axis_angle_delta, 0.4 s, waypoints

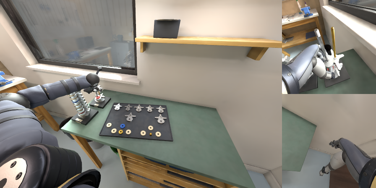R 515 -359 279, 0 0 -100, 100 0 0, 96, tips 15 -12 123, 21 106 124, 4 106 125, -13 107 122, -28 104 102. L 477 665 136, 44 14 -89, 27 -96 -2, 29, tips 16 -17 108, 16 -76 107, 6 -45 63, -10 -43 56, -22 -42 51. Base. Head 30 36. Camera 125 44 555, 69 41 -59, 51 -86 0

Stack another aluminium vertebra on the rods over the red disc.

right position: 0.0 0.0 0.0
left position: -0.1 0.0 -5.6; rotation: -0.27 -0.79 -0.54 0.1; gripper: 1.4; thumb: 0.1 -1.0 -0.2; index: 0.1 1.0 -0.3; middle: 0.0 0.1 0.0; ring: 0.0 0.1 0.0; little: 0.1 0.0 0.0
base: 0.0 0.0 0.0
head: -0.1 0.0
